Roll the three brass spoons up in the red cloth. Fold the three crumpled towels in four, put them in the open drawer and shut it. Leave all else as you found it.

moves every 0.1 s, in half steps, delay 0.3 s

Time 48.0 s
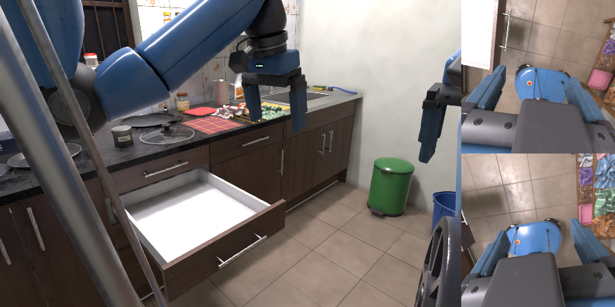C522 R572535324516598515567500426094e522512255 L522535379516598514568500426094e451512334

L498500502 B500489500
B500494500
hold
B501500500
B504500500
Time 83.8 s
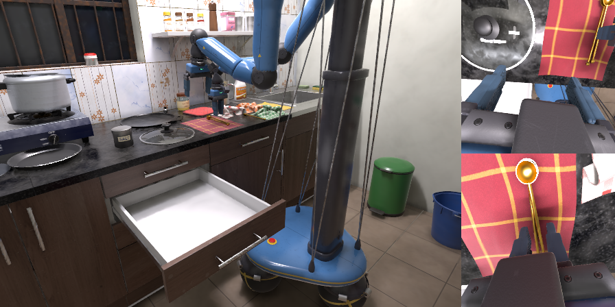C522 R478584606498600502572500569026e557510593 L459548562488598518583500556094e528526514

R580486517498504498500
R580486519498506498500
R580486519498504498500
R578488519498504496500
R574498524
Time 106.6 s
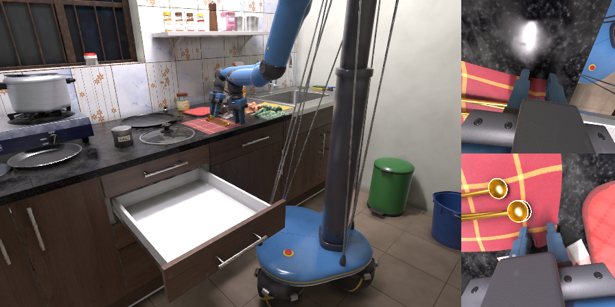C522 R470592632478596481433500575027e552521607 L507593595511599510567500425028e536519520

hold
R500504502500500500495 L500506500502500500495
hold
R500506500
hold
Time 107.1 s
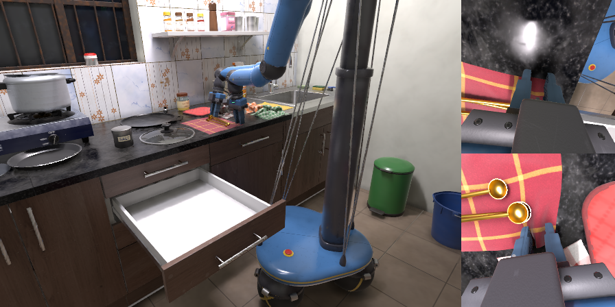C522 R470592632478596481433500575022e552520607 L507593595511599510567500425023e537518520

R500506500500500500496 L500506498500500500496
hold
L500506500
hold
hold
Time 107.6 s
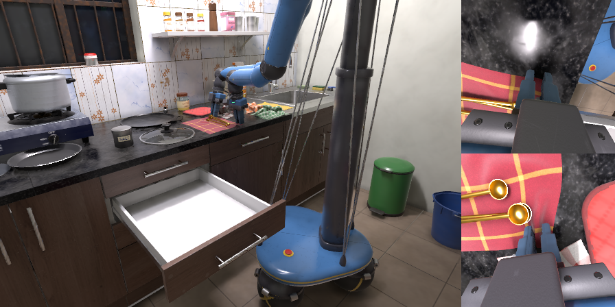C522 R470592632477595481433499575014e552520607 L507593595511599511567501425014e537519520

hold
L500508500
hold
L500506500500500498497
L500506500500500498496
L500506500500500500490
L500506500500500500505
L500506498500500500512
hold
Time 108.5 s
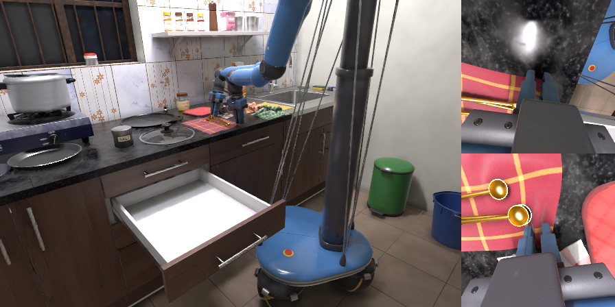C522 R470592632477595481433499575014e552520607 L507593595511599510567500425005e536519520

hold
hold
R500504500500500500493 L502506500500500500493
R500506500500500500493 L502506500500500500493
R500506500500500500493 L500506500500500498495
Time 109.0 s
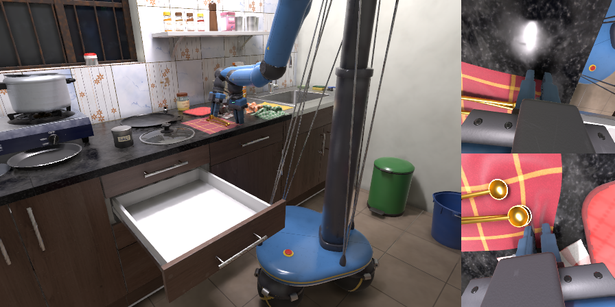C522 R470592632477595481433499575014e552520607 L507593595511599510567501425014e537519520

hold
hold
hold
L500508498
hold
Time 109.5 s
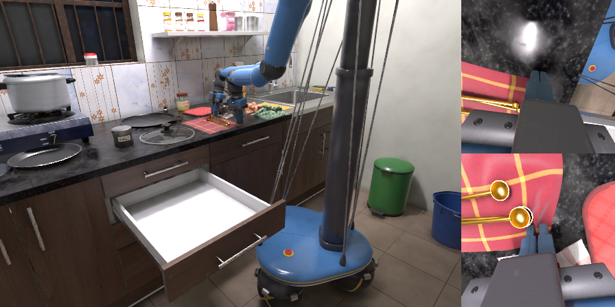C522 R470592632477595481434499575007e552521607 L507593595511599511567500426001e536519520

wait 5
L502506498
hold
L500508498
hold
hold
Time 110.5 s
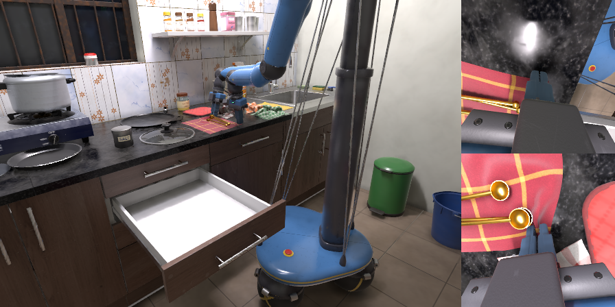C522 R470592632477595481433499575007e552521607 L507593595511599511567501426001e536519520

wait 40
R498496500502502496500 L497498494500502498500
R496486498503502494500 L495490492
R492480495505502494500 L493484493504502496500
R491480491507500491500 L493482491507500491500
R489478491509500491500 L491482491507500491500
R487480489509500491500 L491484493505500492500
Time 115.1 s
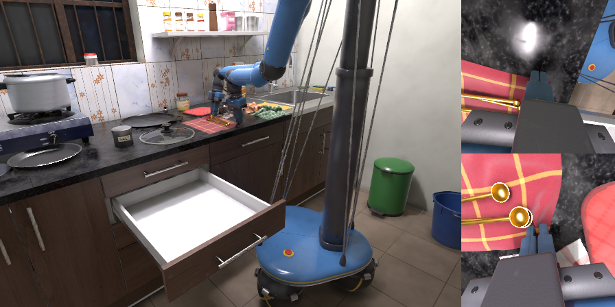C522 R469590631481597483434500576006e551520606 L506591594513598511566500425001e536519518

R489486489509500489500 L491488493505500494500
R489490489509500487500 L489490491505500494500
R487490489509500487500 L491490491505500494500
R487490489511500489500 L491490491505500494500
R487490489511500489500 L491490491505500494500
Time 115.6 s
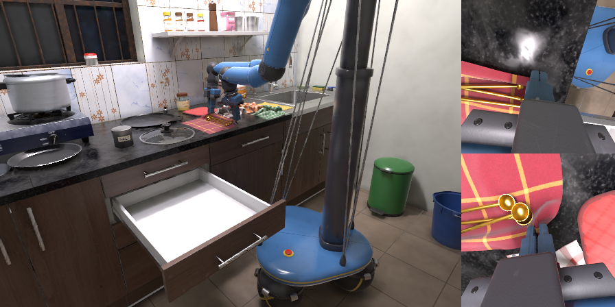C522 R466585628491599491434501576006e546518605 L503587592520596518566500425000e535520515

R489490489509500489500 L489492491505500494500
R494492495 L494496495
hold
hold
hold
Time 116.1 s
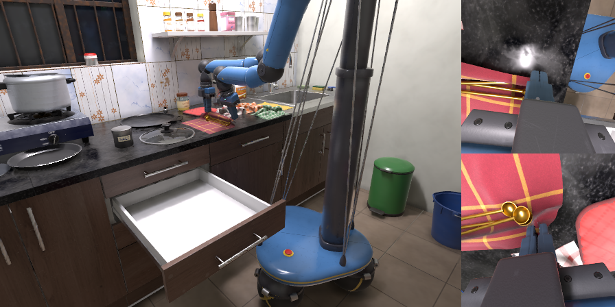C522 R463583625500600500435501576006e539516604 L500585590525594522566500425000e534520514

hold
hold
hold
R500498498502500500500 L500498500
Re500510498 Le502512498
